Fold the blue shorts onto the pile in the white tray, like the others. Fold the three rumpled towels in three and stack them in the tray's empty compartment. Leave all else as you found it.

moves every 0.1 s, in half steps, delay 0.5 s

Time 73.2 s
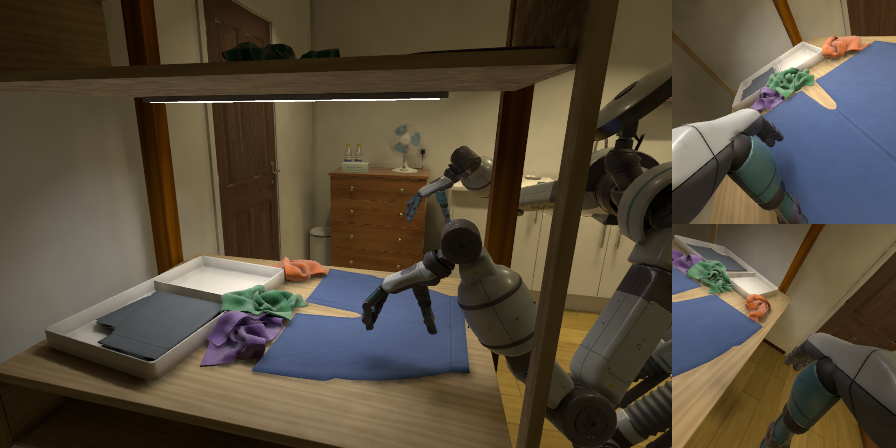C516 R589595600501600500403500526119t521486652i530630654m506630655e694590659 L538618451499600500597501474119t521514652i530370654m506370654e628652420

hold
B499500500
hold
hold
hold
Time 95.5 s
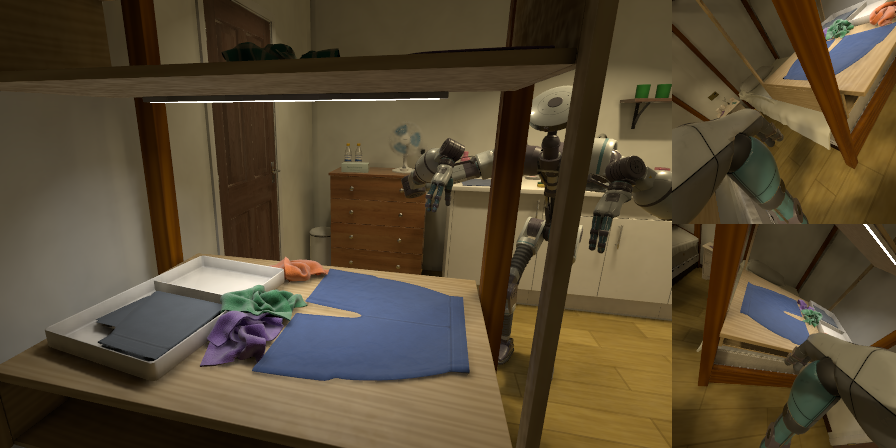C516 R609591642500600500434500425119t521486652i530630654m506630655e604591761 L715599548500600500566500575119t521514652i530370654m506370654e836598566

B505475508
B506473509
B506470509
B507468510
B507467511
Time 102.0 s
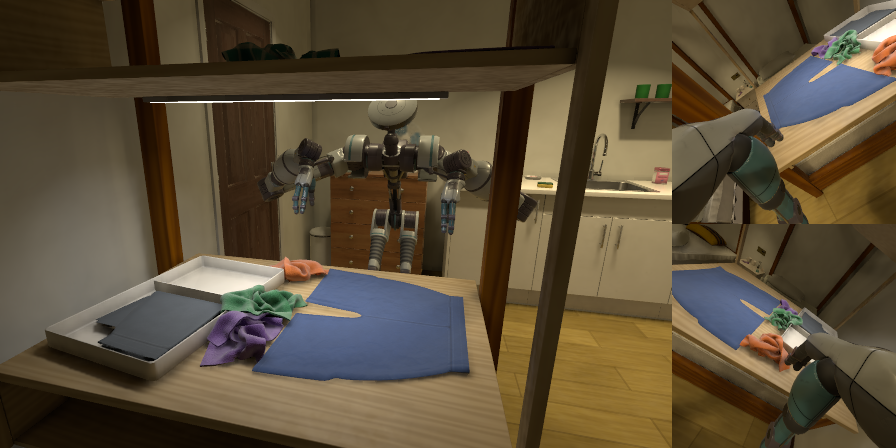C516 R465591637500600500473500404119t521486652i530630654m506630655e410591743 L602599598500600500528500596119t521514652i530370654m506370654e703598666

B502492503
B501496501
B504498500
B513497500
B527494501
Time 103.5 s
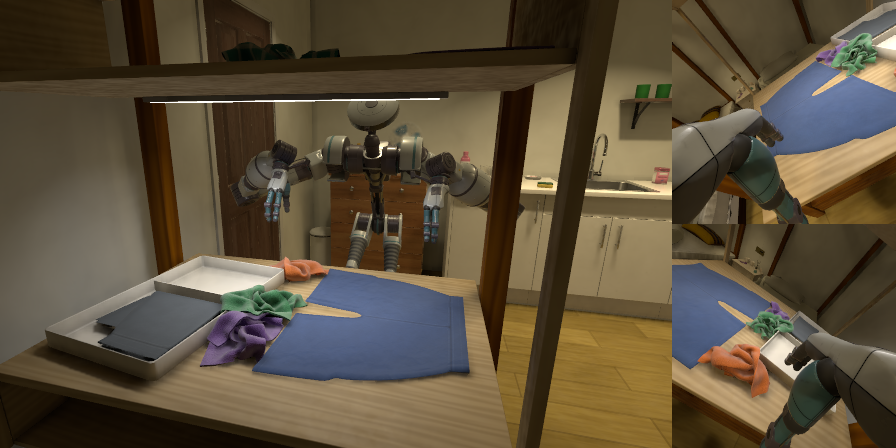C516 R443591606500600500475500403119t521486652i530630654m506630655e386591713 L581599570500600500525500597119t521514652i530370654m506370654e681598644

B510498500
hold
hold
R481500488500514500500 B501500500
R459508467500526500500
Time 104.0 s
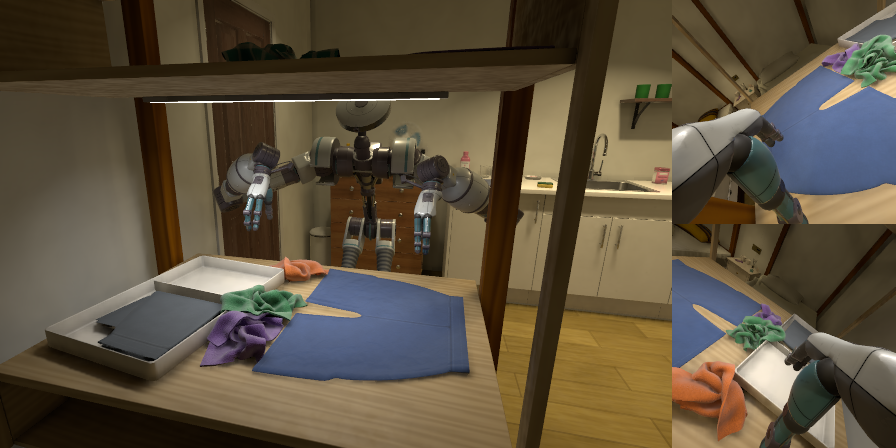C516 R430592581500600500476501403119t521486652i530630654m506630655e372591685 L568599545500600500525500597119t521514652i530370654m506370654e667598617

R448510455500532500500
R452508460500534500500
R455504466500534500500
R455504466500534503500
R452506463500534503500
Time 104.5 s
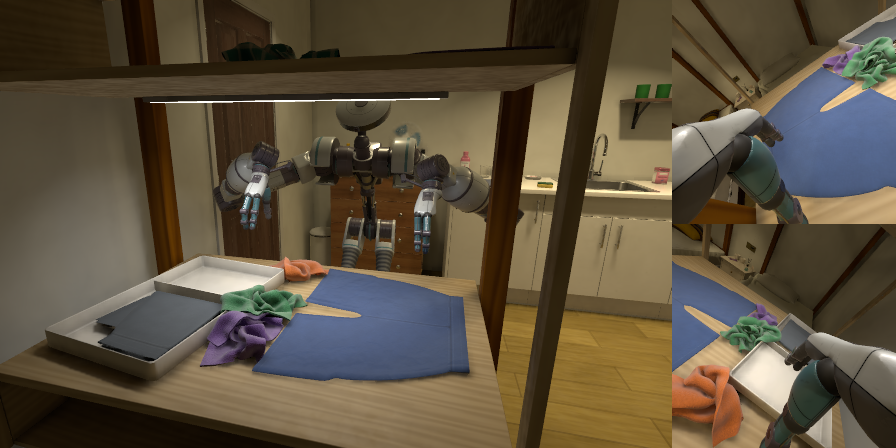C516 R428591580500600500469500405119t521486652i530630654m506630655e372591684 L569598546500600499525501597119t521514652i530370654m506370654e667598617

R451508461499534501500
R451508461499532501500
R452504463499532501500
R452504463500534503500
R453506461500534503500e514494465
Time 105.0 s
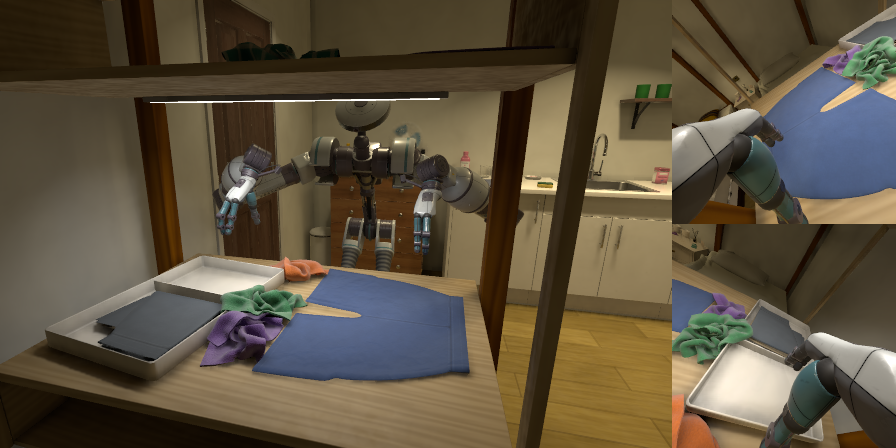C516 R414593568500600500440501420119t521486652i530630654m506630655e376592675 L569598546500600500525500597119t521514652i530370654m506370654e667598617

R453508461500532503500e514490465
R456506464500530500500
R471504478500520500500
hold
hold
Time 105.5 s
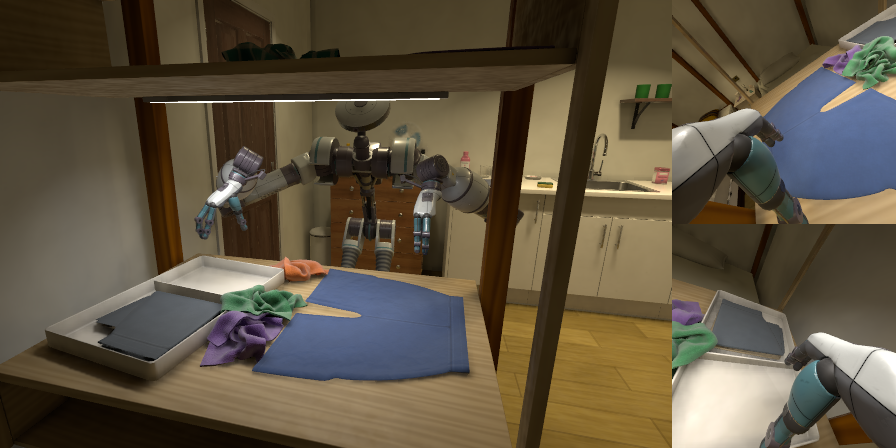C516 R401595558500600500419500442119t521486652i530630654m506630655e379592667 L568598546500600500525500597119t521514652i530370654m506370654e667598617

hold
hold
hold
B499496503
B498489507
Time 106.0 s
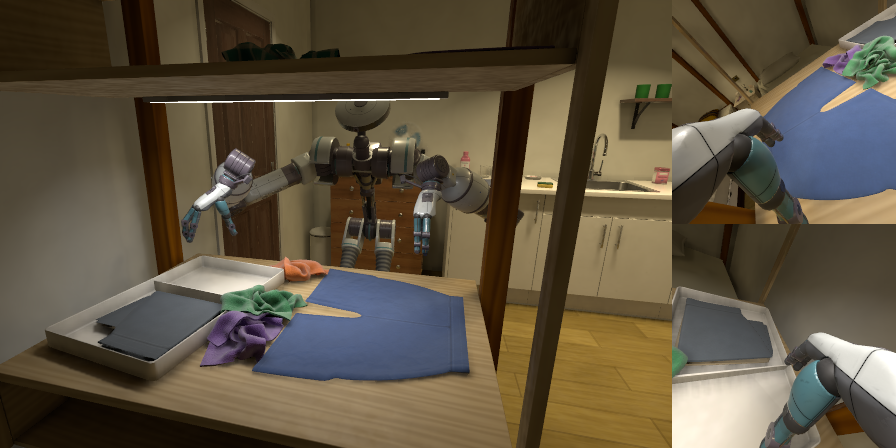C516 R395595553500600500411501454119t521486652i530630654m506630655e382591662 L568599545500600500525500597119t521514652i530370654m506370654e667597617

B498481512
B498474516
R494502500500500500500 B497469520
B496467522
R500500500 B496467522
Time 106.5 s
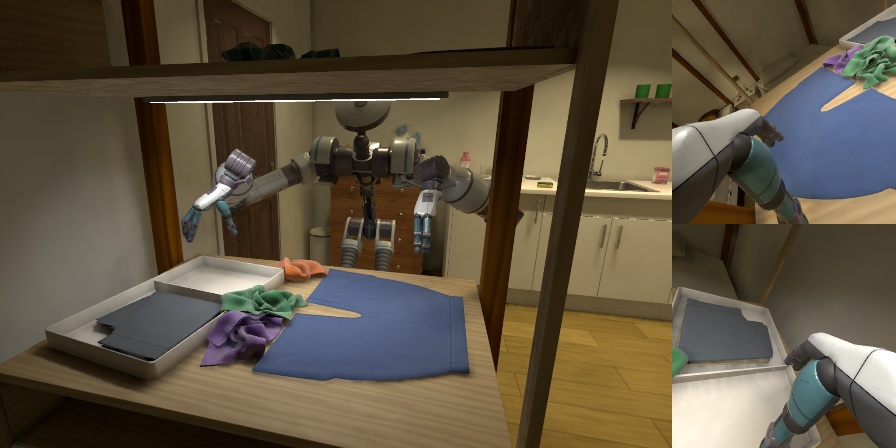C516 R395595553500600500412500453119t521486652i530630654m506630655e380591662 L569599546500600500524500597119t521514652i530370654m506370654e666597619

B497469520
B497473518
B498479514
B498486509
B499494504
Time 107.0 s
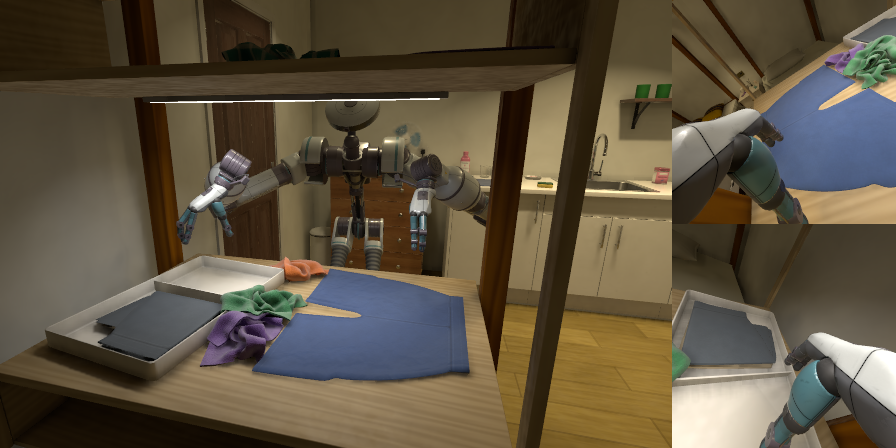C516 R392596549500600500415500448119t521486652i530630654m506630655e373591657 L566599553500600500518500598119t521514652i530370654m506370654e660597630

hold
hold
hold
hold
hold
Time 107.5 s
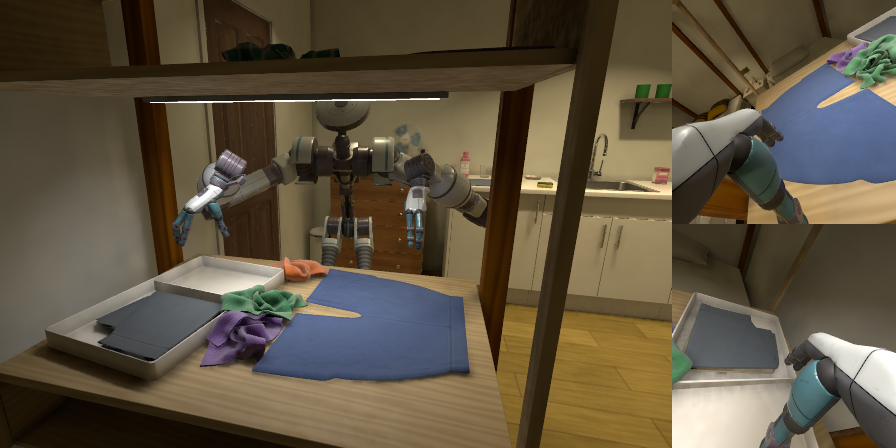C516 R390596546500600500417500444119t521486652i530630654m506630655e365591652 L564598559500600500513500599119t521514652i530370654m506370654e653597642

hold
hold
hold
Le493510498
Le479534495
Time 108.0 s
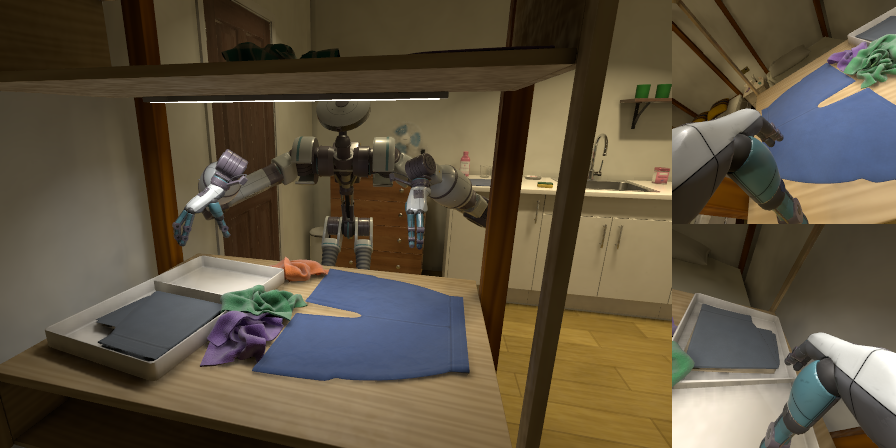C516 R391595546500600500418500443119t521486652i530630654m506630655e365591652 L564599559500600500513500599119t521514652i530370654m506370654e653597642

Le465554491
Le458560490
Le454560491
Le449558489
Le447558489
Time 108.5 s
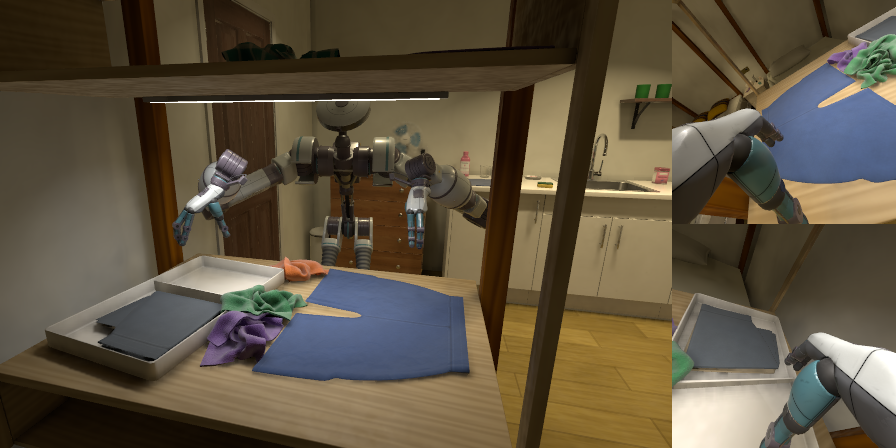C516 R391595546500600500418500443119t521486652i530630654m506630655e364591652 L564598559500600500513500599119t521514652i530370654m506370654e651600642

Le444556489
Le452544490
L500502500
hold
hold
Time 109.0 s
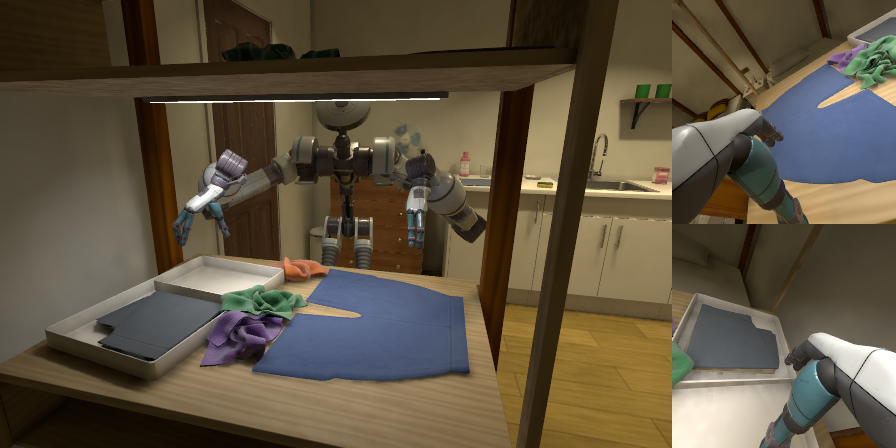C516 R391595546500600500418500443119t521486652i530630654m506630655e364591652 L564598559499600500513500599119t521514652i530370654m506370654e639616639

hold
hold
hold
Re488480505
Re478460509
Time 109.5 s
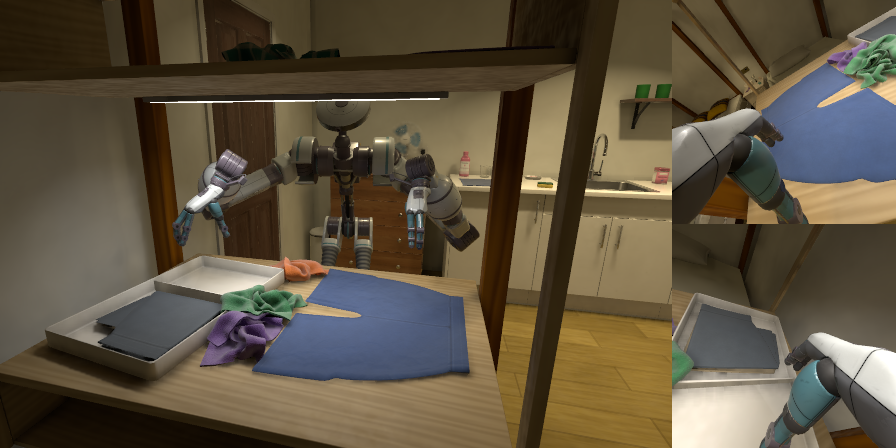C516 R391595546500600500418500443119t521486652i530630654m506630655e364591652 L564599559500600500513500599119t521514652i530370654m506370654e633622638

Re474450510
Re475452512
Re480454510
hold
Re494486503
hold
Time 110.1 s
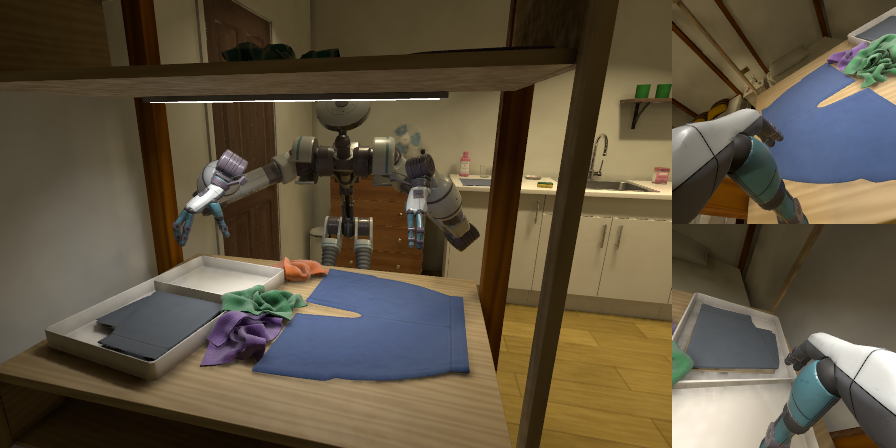C516 R391596546499600500418500443119t521486652i530630654m506630655e362587653 L564599559500600500513500599119t521514652i530370654m506370654e633622638

hold
hold
hold
R531504510500492500500t500503501i500497501m500497500 L506504492500498500500t500497501i500503501m500503500
R561506520500486500500t500506501i500493501m500493500 L512508484t500494501i500507501m500507500e515486505
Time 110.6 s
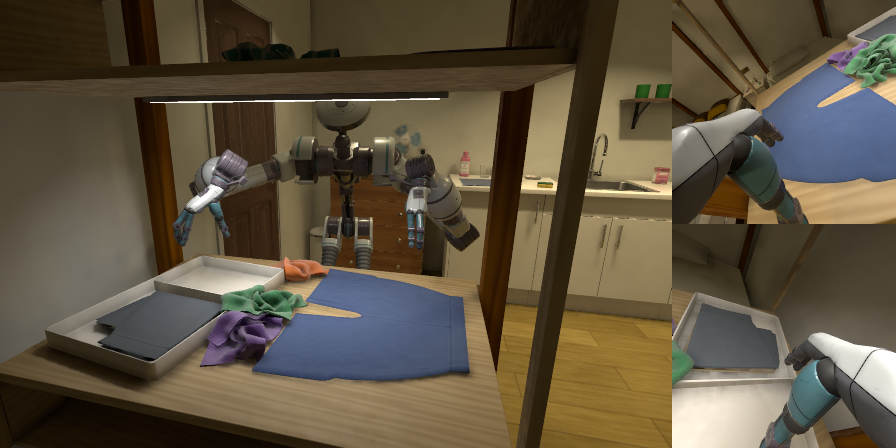C516 R391595546500600500417500444119t521486652i530630654m506630655e358578655 L564599559500600500513500599119t521514652i530370654m506370654e633622638

R578508523500482500500t500509501i500490501m500490500 L515510478500496500500t500491501i500510501m500510500e525478507
R578506523500482500500t500511500i500490500m500489500 L516508479500496500500t500490500i500510500m500511500e527476505
R577508524500482500500t500511500i500491500m500489500 L515508478500496500500t500489500i500509500m500511500e525480507
R574508524501482499500t500511500i500491500m500489500 L514508479500496500500t500489500i500509500m500511500e521480505
R575506523501482499500t500510500i500490500m500490500 L515508478500496500500t500489500i500510500m500510500e521480505
R575508523501482499500t500511500i500490500m500490500 L515508478499496501500t500489500i500510500m500510500e518482505
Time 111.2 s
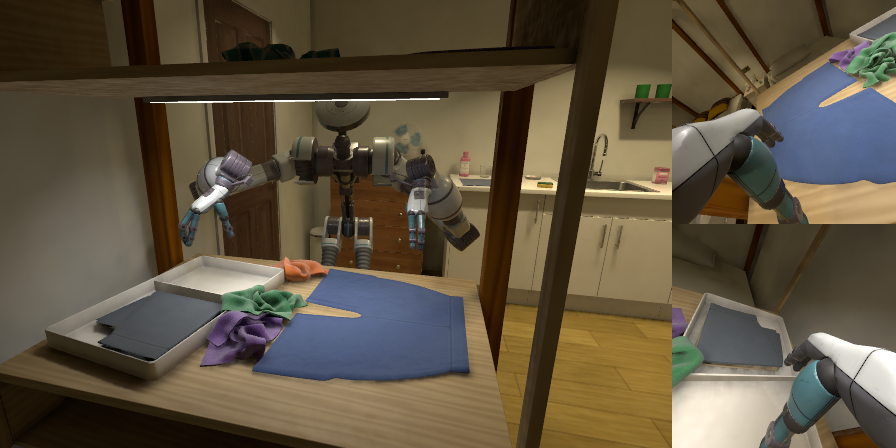C516 R397596548500600500420500439117t522489653i530626655m506627654e358579655 L565599557500600500512500599117t522511653i530374655m506373654e634621639

R575508523500482500500t500511500i500490500m500489500 L515508478499496501500t500489500i500510500m500511500e513488505
R575506523500482500500t500511500i500489500m500489500e513504482 L515508478500496500500t500489500i500510500m500511500
R577506524501482499500t500510500i500489500m500489500e508484482 L514510479500496500500t500490500i500511500m500511500
R575506523501482499500t500509500i500495500m500495500e509482481 L514510479500496500500t500491500i500505500m500505500
R575506523501482499500t500502500i500495500m500495500e514492479 L515508478499496501500t500498500i500505500m500505500
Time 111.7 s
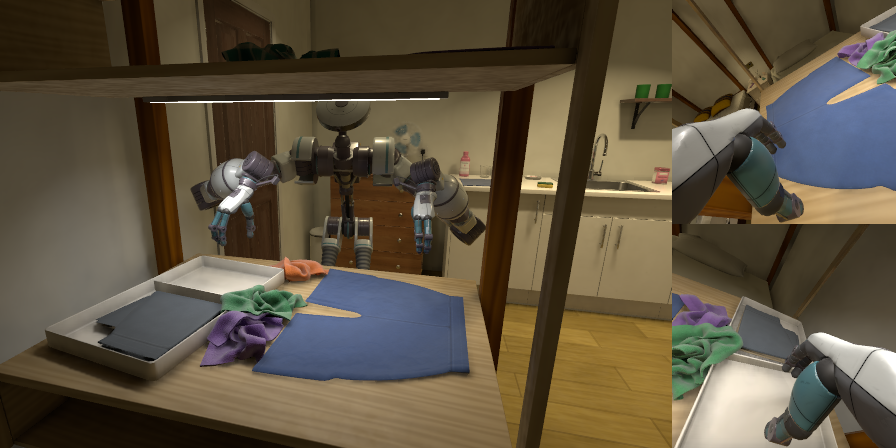C516 R417598554500600500431499427083t522506653i530609655m506609654e361582652 L569602552501600501508499600082t522494653i530391655m506391654e640615640

R577508524501480499500t500502500i500496500m500496500e519506477 L514508479499496501500t500498500i500504500
R575508523501482499500t500499500i500498500m500499500e521510475 L514510479500496500500t500501500i500502500m500501500
R575508523500482500500t500507499i500495499m500498499e519494474 L514510479499496499500t500493499i500505499m500502499
R575506523500482500500t500501500i500499500m500499500e518480472 L515508478499496499500t500499500i500501500m500501500
R574506524501482499500t500501500i500499500m500499500e522486471 L516510479500496500500t500499500i500502500
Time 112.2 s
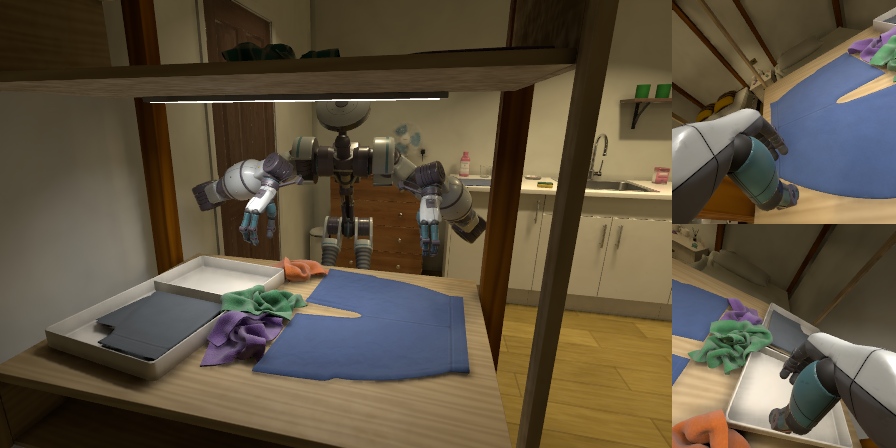C516 R437600560499600500444499417051t522522653i530594655m506594654e364581648 L573604546500600501505499600051t522478653i530406655m506407654e642613640

R575508523501482499500i500502500e527500470 L516510479500496500500i500499500
R575508523500482497500i500501500e532508470 L514510479
R574512521499482499500e534512472 L515512478500496500500
R570518523500482500500e535516473 L515516478500496500500
R563534518501486499500e532522479 L517528477500496500500
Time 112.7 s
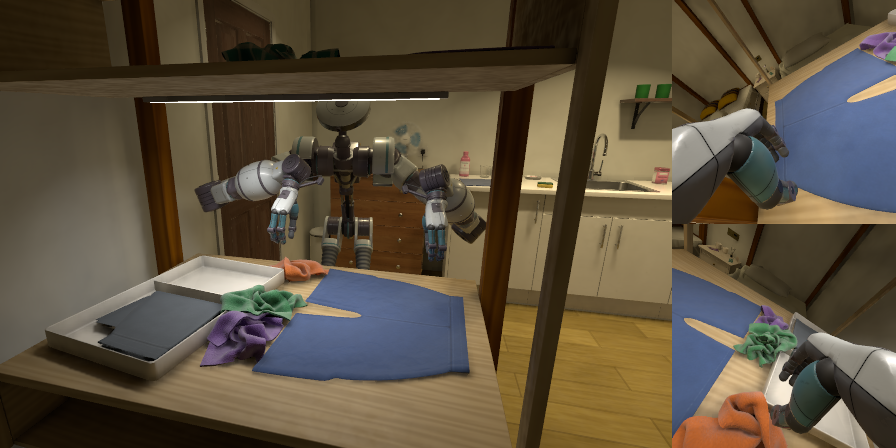C516 R459602567499600500460499408043t522526653i530589655m506590654e371579639 L577606540500600500501500600043t522474653i530411655m506410654e641613639

R556550514501488499500 L517542477497496500500
R551560511500488500500 L518550475499494499500
R551560511500488500500 L518548475500494500500
R551560511500490500500 L518546475
R552560512500490497500e526532493 L518548475499496501500
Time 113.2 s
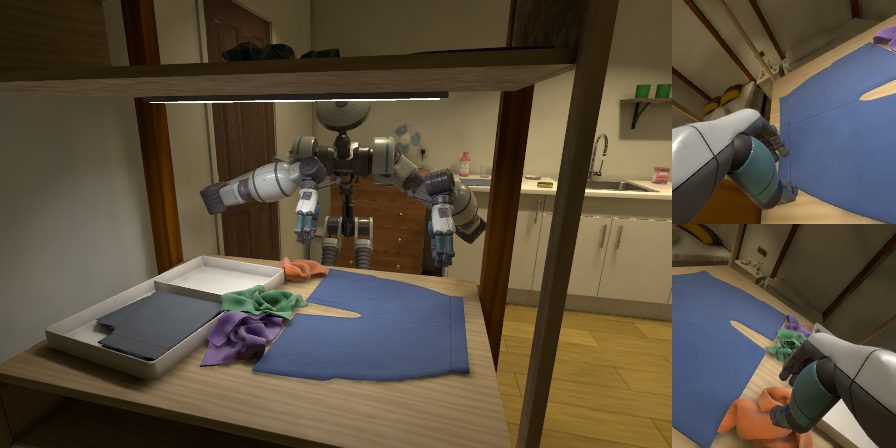C516 R477604572500600499474499403044t522526653i530590655m506590654e378581633 L581609535500600501498499600044t522474653i530410654m506410654e641613639

R552560512499488499500e527532494 L518550475499496499500
R548554510500488500500e524528494 L517546477499496499500
R531534507 L509528486
R510512502 L504512496
hold
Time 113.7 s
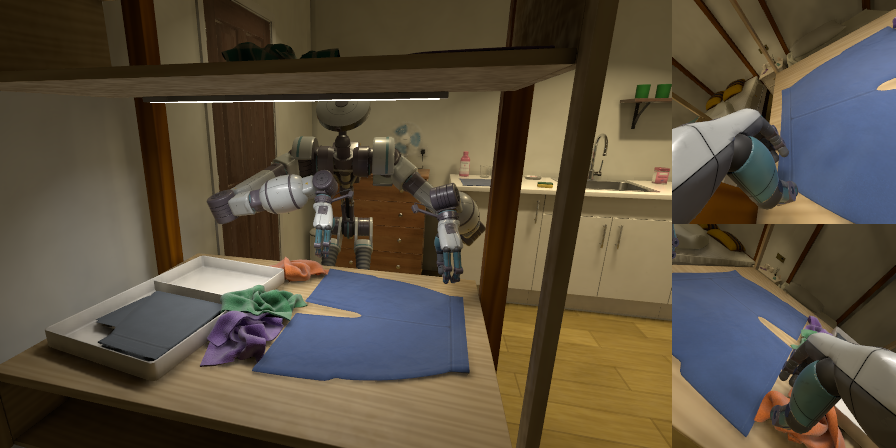C516 R490619575499600500485500401044t522526653i530590655m506590654e386590629 L585621528500600501494499600044t522474653i530410654m506410654e640617641

hold
R500500500
hold
hold
R501500499
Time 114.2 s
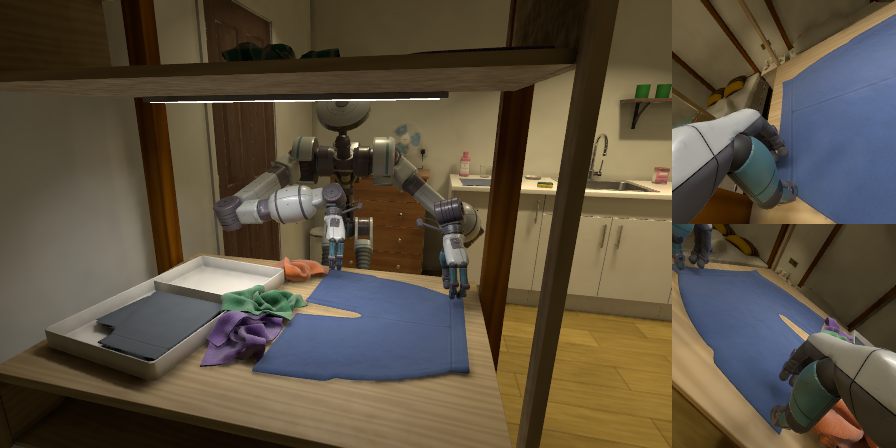C516 R500630577499600500492500400044t522526653i530590655m506590654e391596628 L589630524500600501491499600044t522474653i530410654m506410654e639619642

hold
hold
hold
R500510500497500500500 L500510500497498500500
R497522500 L500520500496498501500
R497528500497500500500 L499526501496500501500
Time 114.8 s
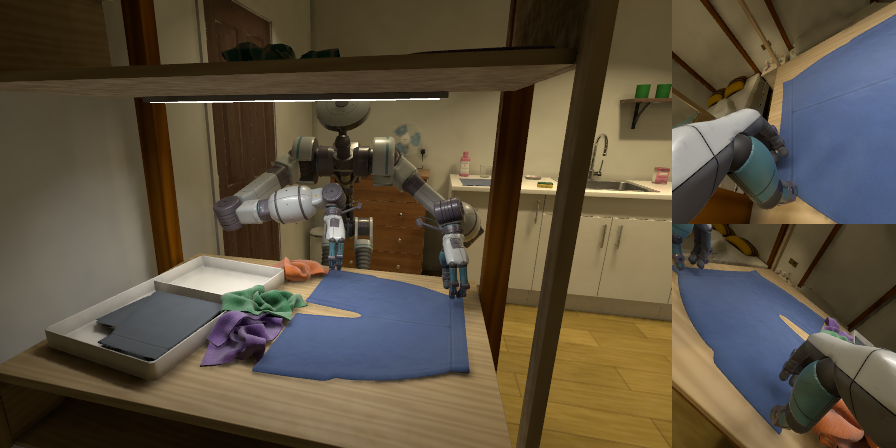C516 R500630577500600500492500400044t522526653i530590655m506590654e391596628 L589630524500600500491500600044t522474653i530410654m506410654e639619643

R499524499496500498500 L500522500494500500500
R500516500 L501516501
hold
hold
hold
hold
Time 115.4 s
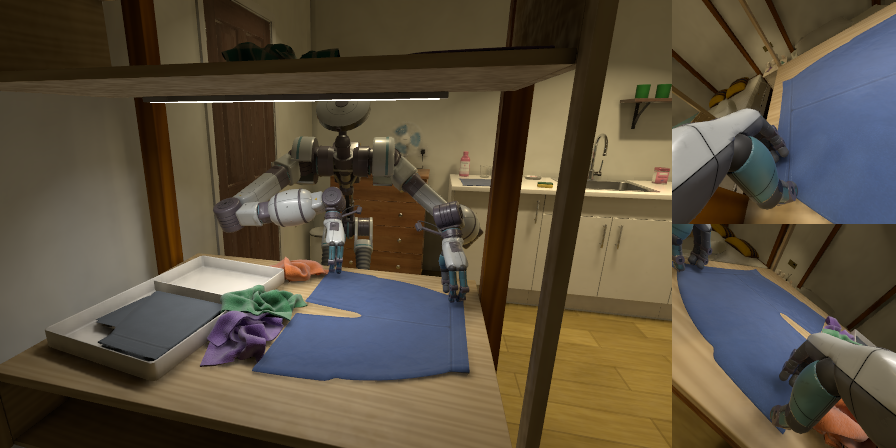C516 R500634577500600498492498400044t522526653i530590655m506590654e390598629 L589634524500600498491502600044t522474653i530410654m506410654e639621645

hold
hold
R497498500
hold
R500500500
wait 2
L500502500
R500504500 L500504500
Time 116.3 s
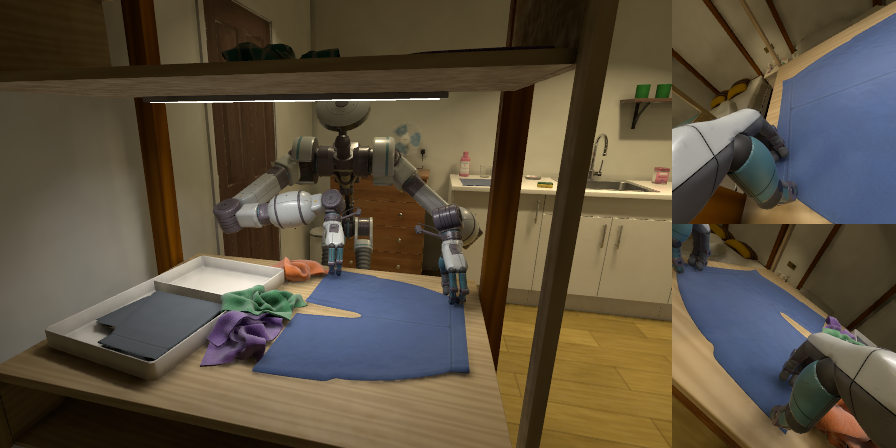C516 R499635577500600497492497400044t522526653i530590655m506590654e390599630 L589635524500600496490504599044t522474653i530410654m506410654e640622646

R500506500 L500506500
R500508500 L500508500
R500506500 L500508500
R500506500 L500508500
R499508499
R499508499
R500508500
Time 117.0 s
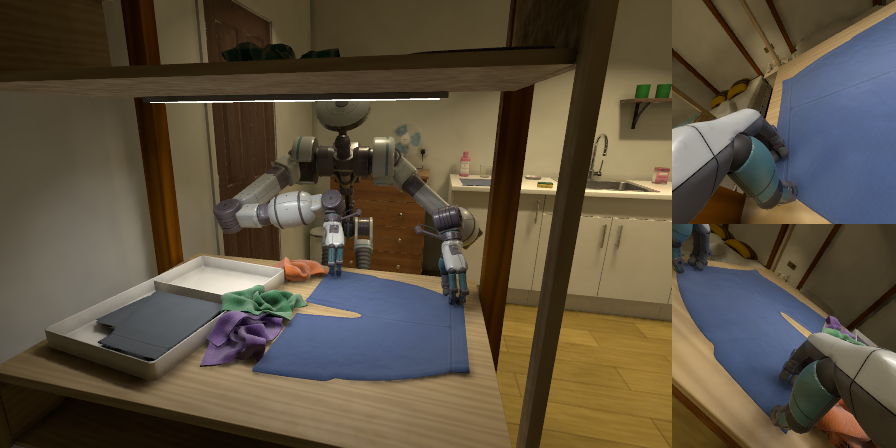C516 R500636577500600497492497400044t522526653i530590655m506590654e390600631 L589636524500600496490504599044t522474653i530410654m506410654e639622646

R501508499 Li500499500
Rt499500500
Lt499500500
hold
hold
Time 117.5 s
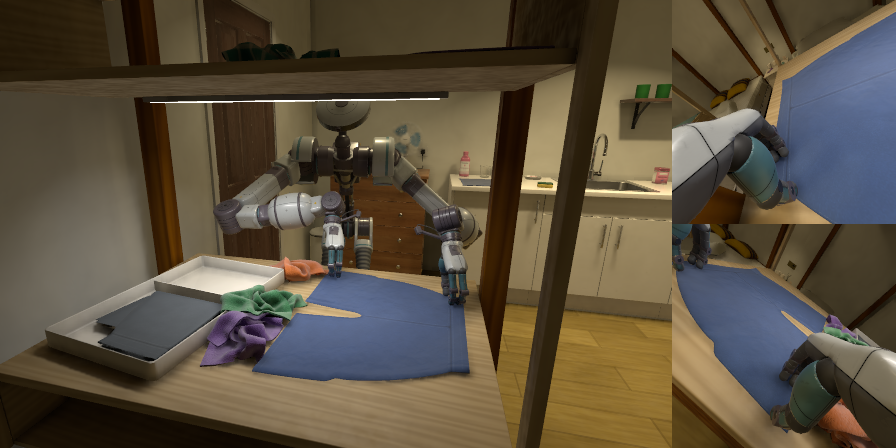C516 R499637577501600497492497400044t522526653i530590655m506590654e390600631 L589636524500600496490504599044t522474653i530410654m506410654e639622646

Rt500503500i500496500m500497500 Lt500497500i500503500m500504500
Rt500504500i500495500m500495500 Lt500496500i500504500m500505500
Ri500494500 Li500504500m500505500
Rt500504500i500494500m500495500 L500510497t500496500i500505500m500505500
Rt500504500i500494499m500495500 Lt500496500i500505500m500505500
Ri500493499m500495500 L501508499t500496500i500505500m500505500
Rt500504500i500494500m500495500 Lt500495500i500505500m500505500
Rt500504500i500496500m500495500 Lt500495500i500505500m500505500
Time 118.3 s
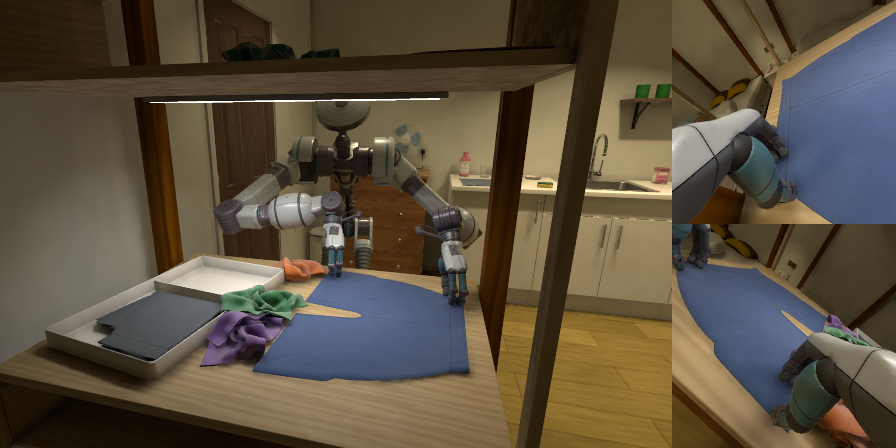C516 R500637577501600498492498400040t521527653i530588655m506588654e390600631 L589636524500600496490504599040t521473653i530412655m506412654e639622646

Rt500505500i500495500m500495500 Lt499495500i500506500m500505500
Rt501505500i500494500m500495500 Lt499494500i500506500m500506500
R499506499t501505500m500495500 Lt499494500i500507500m500506500
Rt501506500i500494500m500494500 Lt499493500i500507500m500506500
Rt500505500i500494500m500494500 Lt499493499i500508499m500506499
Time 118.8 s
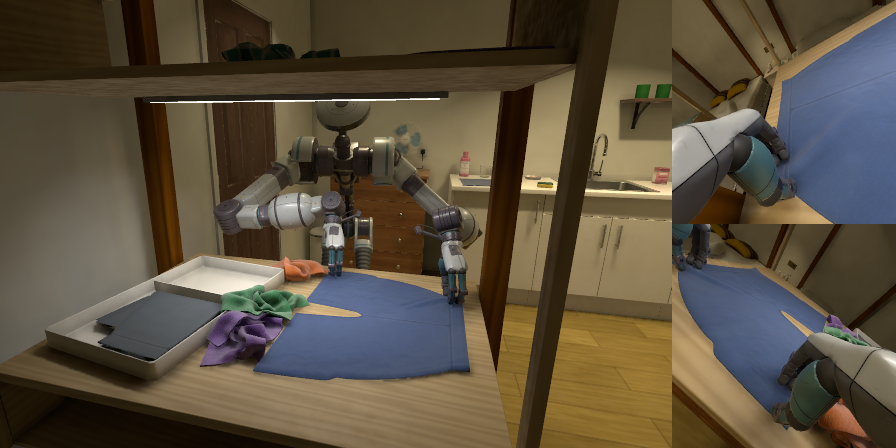C516 R500637577501600497492498400029t521530653i530579654m506580654e390600631 L589636524500600496490504599031t522470653i530418655m506419655e639622646

R500508500t500505500i500493500m500494500 Lt499495499i500508499m500506499
Rt500505500i500493499m500494499 Lt499498499i500508499m500505500
Rt500506500i500492499m499499499 L501508499m500504500
Rt500507500i500493499 Li500507499m500505500
R499508499t501508498i500494498m500496499 Li500506499m500505500
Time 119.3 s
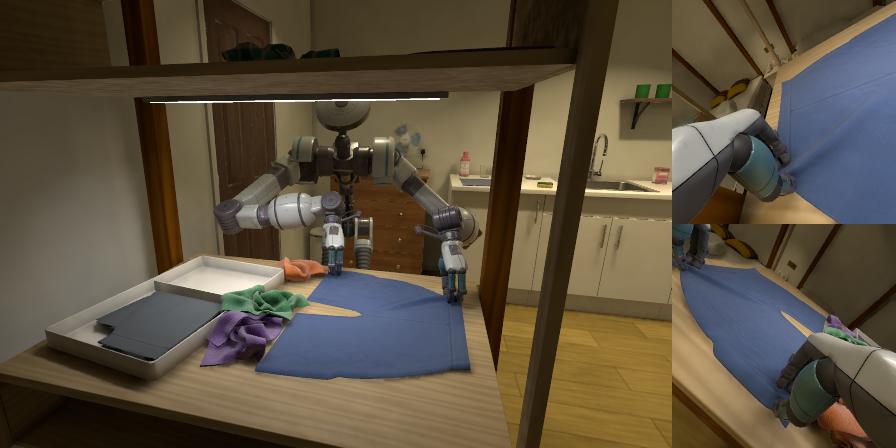C516 R500637577501600497492497400015t521537653i530572655m506573655e390600631 L589636524500600496490504599017t522465654i530426656m506428655e639622646

Rt502520493i499486494m501490497 Lt499497500i500504500m499500500
R499506499t503531487i499479490m501487495 Lt500485496i500508497m500503498
Rt504533486i498477489m501487494 Lt501472491i499516493m501507496
R500506500 Lt503465487i499521490m501510495
Ri500476489
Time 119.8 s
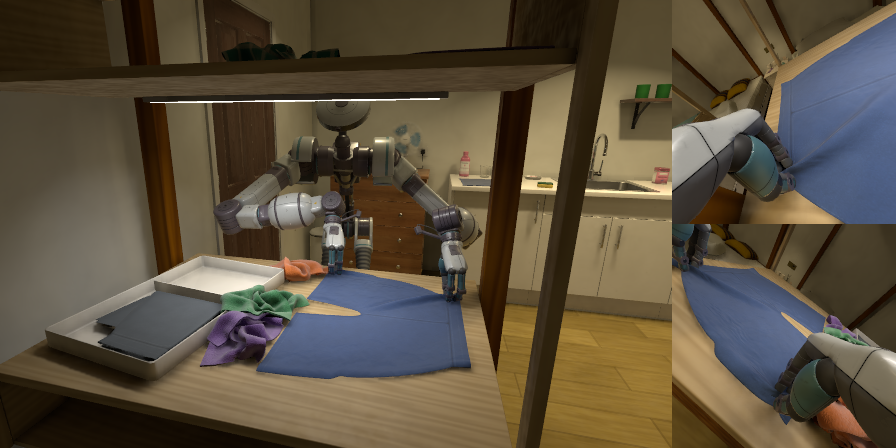C516 R500637577501600497492497400006t521541654i530565656m506570655e390600631 L589636524500600496490504599008t523463654i530434655m506435654e639622646

R500508500m500492496 L503508500t503466487
Lt503466487i500522490m501510495
Lm501511495
Rt504531487 L501510499t503466487
Lt503465486i499523489
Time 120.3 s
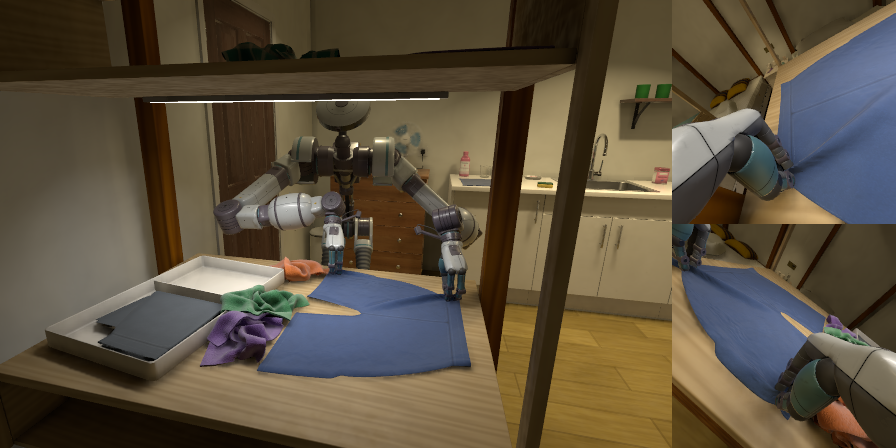C516 R500638577501600497492497400000t521546652i531564655m506563653e390601631 L589636524500600496490504599001t522460653i529438654m506438654e639622646

R499506499 L501508499m502511494
Ri498475489m501492496 Lt503464486
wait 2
Rt505532487
R497508500m501492496
hold
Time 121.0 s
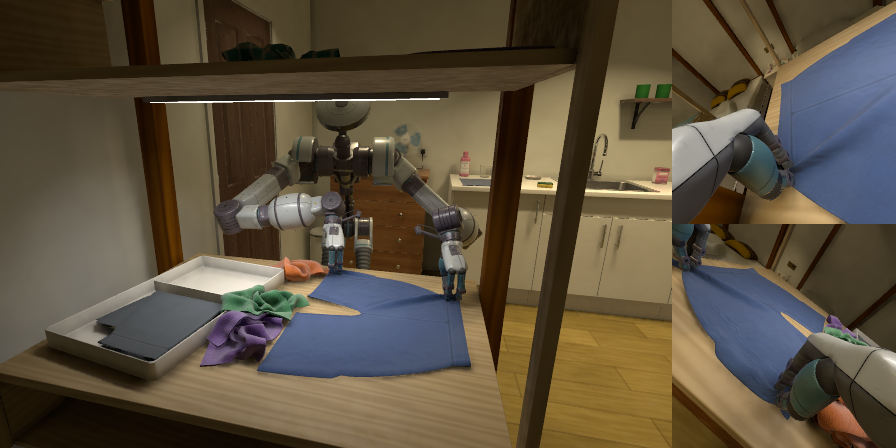C516 R500638577501600497492497400000t521546653i530564655m506562653e390601631 L589636524500600496490504599001t523460653i530438655m508439654e639622646

Ri499475488
Rm500491496
Rt505533486
hold
R500506500
hold
Ri498474488
hold
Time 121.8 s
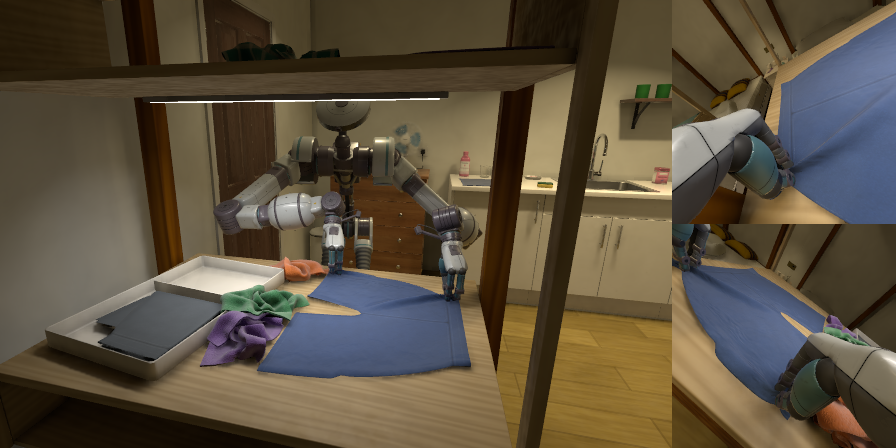C516 R500638577501600497492497400000t521546653i530564655m506562653e390601631 L589636524500600496490504599001t523459654i530438655m508439654e639622646

hold
R499492499501500501500 L499498499500498497500
R499476496504500502500 L497488497502494493500
R499464493 L497480494500494492500
R499460493503500500500 L497474494500494492500
R499458496503500500500 L496474496500494492500
R499458493504500502500e504472483 L496474496500494492500
R498462489 L495476494500494492500
R496464487 L495478491499494493500
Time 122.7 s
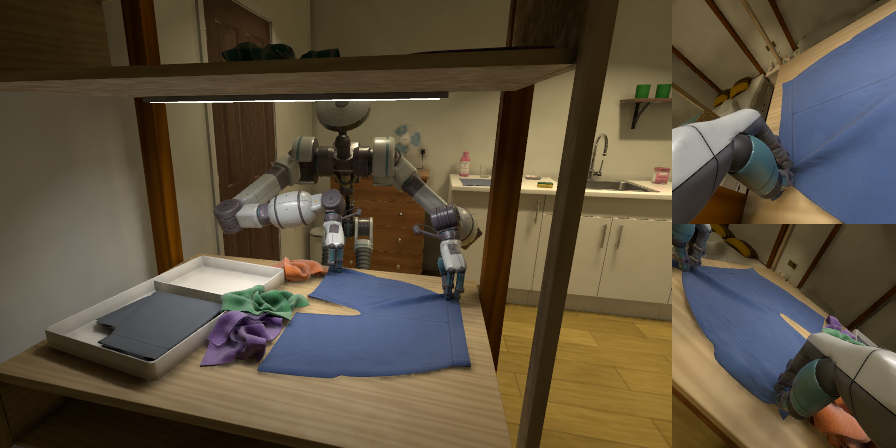C516 R500634576500600498492498400000t521546653i531564655m505562653e390600630 L589634523503600497488503599001t523459654i530438655m508439654e639622645

R496464487 L496478490496494493500
R496462487 L498478491496494493500
R496462487 L496478493498494491500
R496466487 L496480493499494493500
R498478491e497482494 L499486496
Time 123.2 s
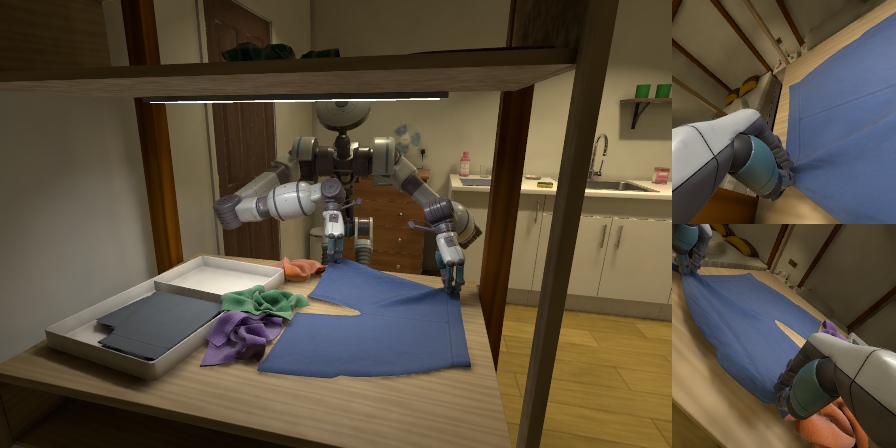C516 R499623574499600501492501400000t521546653i531564655m505561653e391593626 L588627522511599497482505598001t523459654i530438655m508439654e635619638

hold
hold
R500500500
hold
hold
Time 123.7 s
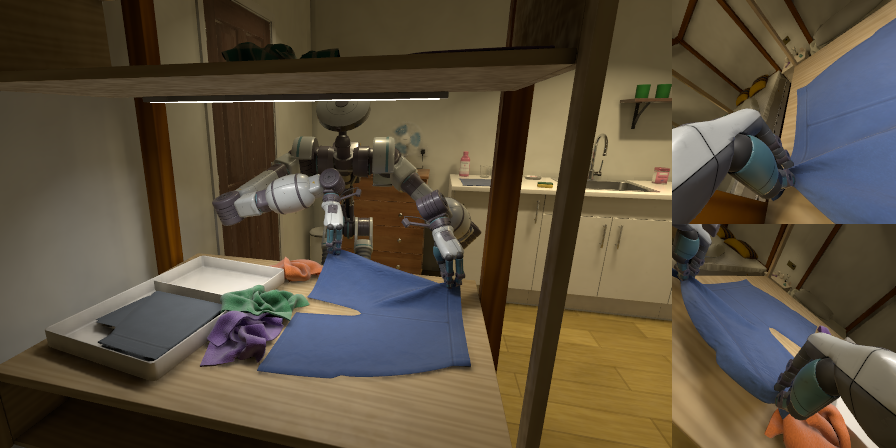C516 R498615571500600501492501400000t521546653i531564655m505561653e392590625 L587622520516599496478508597001t523459654i530438655m508439654e633618634

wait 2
R498486489 L499494496499500496500
R494470476 L496488493497498494500
R491462470 L496486493496498493500
R493462471499500499500 L496486493498498491500
R493462471 L498486491498498491500
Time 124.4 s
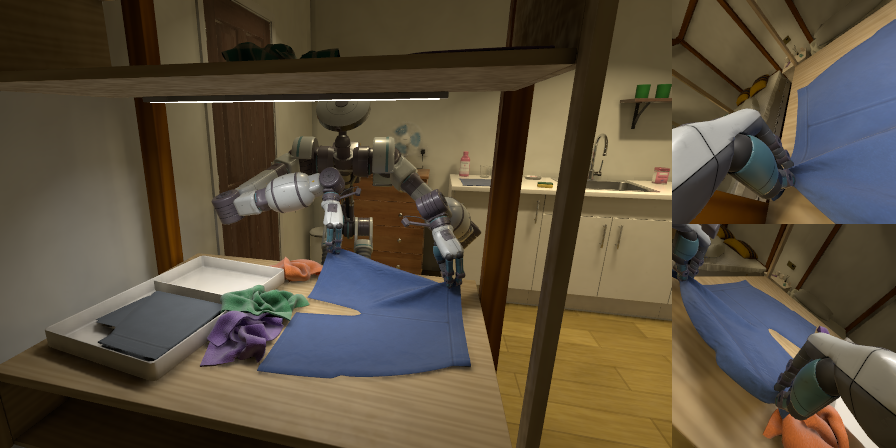C516 R498614571499600501492501400000t521546653i531564655m505561653e392588624 L587622520516599496478508597001t523459654i530438655m508439654e633618634

R493462471 L498486491496498493500
R493464471 L498488491497498494500
R496462472e502472490 L496486493499498493500
R494462470 L496486493498498491500
R494464470 L496486493498498491500
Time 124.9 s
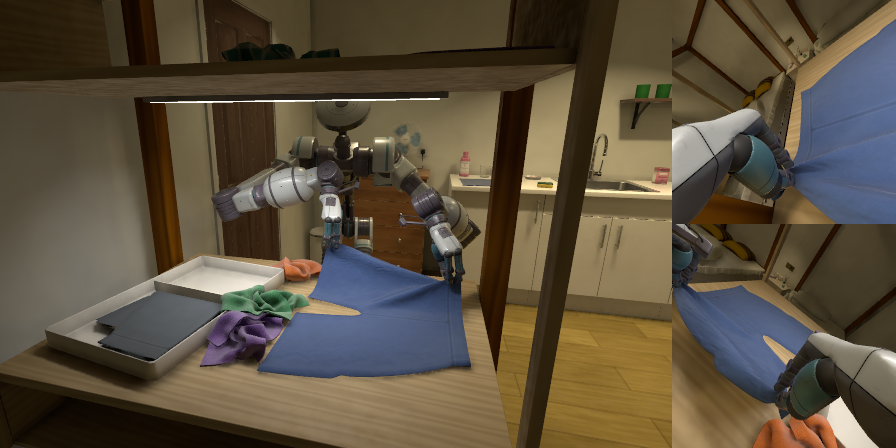C516 R497606564500600500492500400000t521546653i531564655m505561653e392585623 L587619518522597494477511597001t523459654i530438655m508439654e632616632

R491470467 L496488490496498493500
R492476461 L496490487497498494500
R490480457 L496492487497498494500
R490480457 L496490487497498494500
R492480459 L496490487498498491500
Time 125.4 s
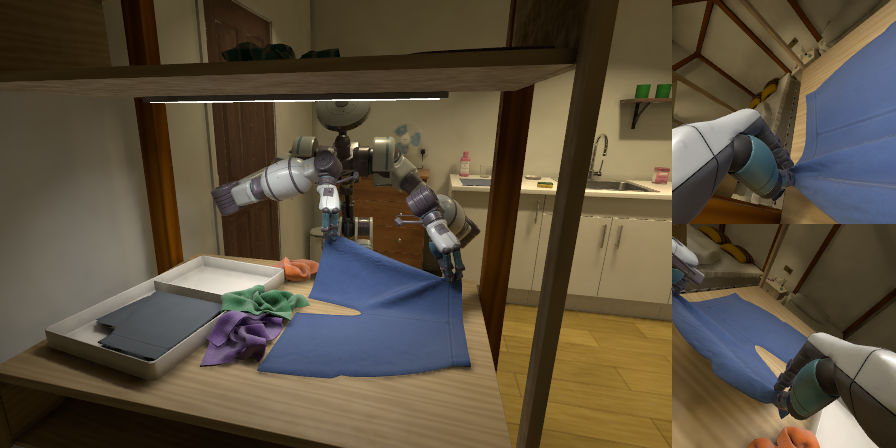C516 R495597556500600500492500400000t521546653i531564655m505561653e393578620 L586616516529595492476515596001t523459654i530438655m508439654e630615628

R492480459e505480493 L496490487498500491500
R492480459 L498492486497500494500
R490480457497500500500 L498490486497498494500
R492480459 L496492487497498494500
R492482461 L496492487497498494500
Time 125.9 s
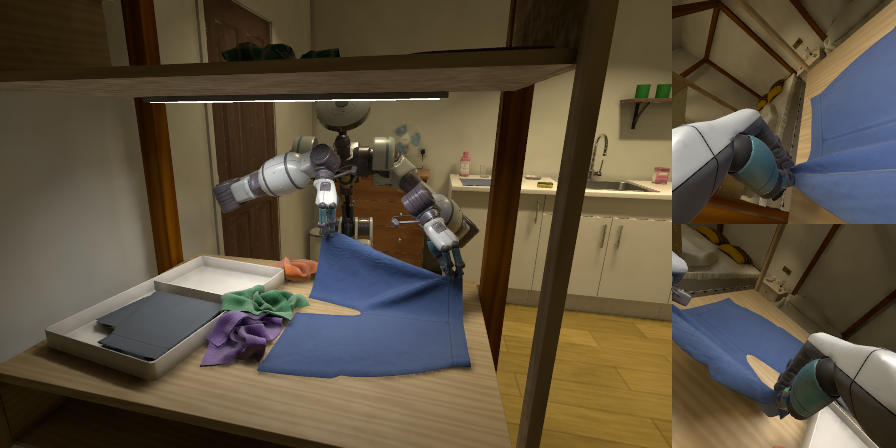C516 R492590545500600500492500400000t521546653i531564655m505561653e396574617 L585613512535593491475519595001t523459654i530438655m508439654e626613624

R494488476 L498494491
hold
R500498500 L500498500499500499500
hold
hold
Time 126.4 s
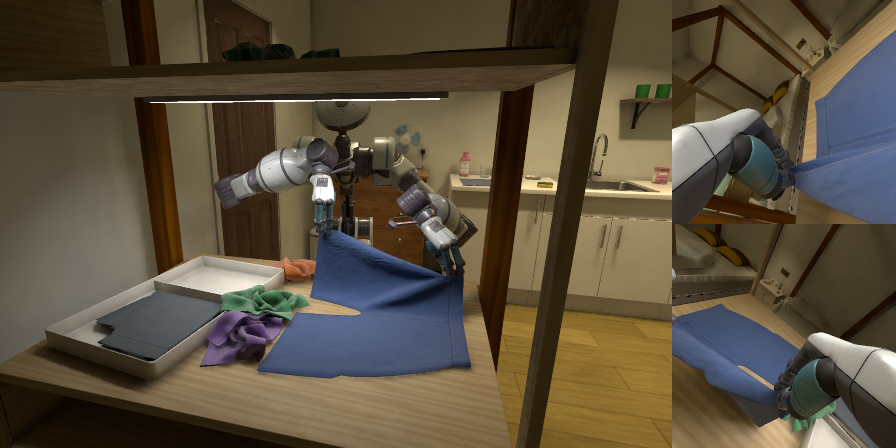C516 R490585534500600500492500400000t521546653i531564655m505561653e398570615 L585610508540591490475522594001t523459654i530438655m509438654e624611621

hold
hold
hold
B505499500
B516497500
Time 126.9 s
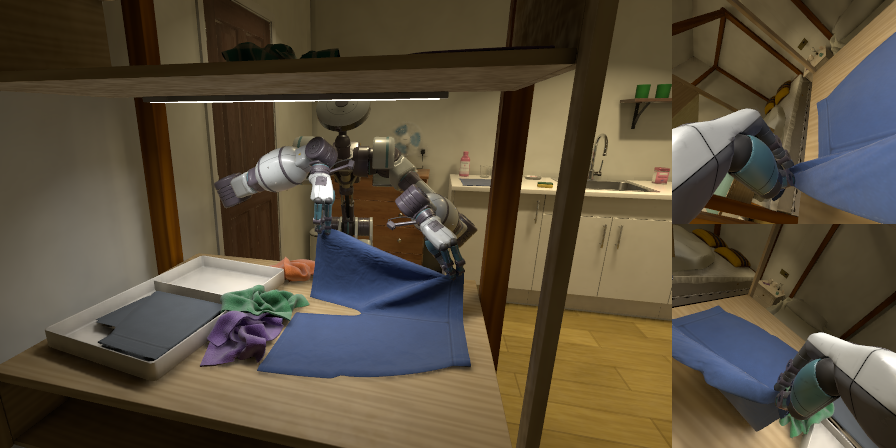C516 R490585533500600499492499400000t521546653i531564655m505561653e398569615 L584610508541591489475523594001t523459654i530438655m509438654e623611621

B531494500
B545492500
B555490500
B557489500
B554489500
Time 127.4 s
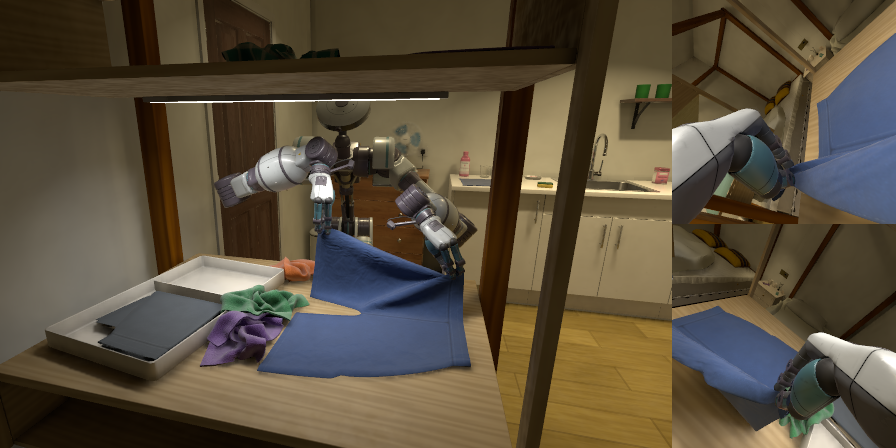C516 R489584532500600499492499400000t521546653i531564655m505561653e398569613 L584609507541591488475523594001t523459654i530438655m509438654e623611618

B545491500
B532494500
B516497500
hold
hold
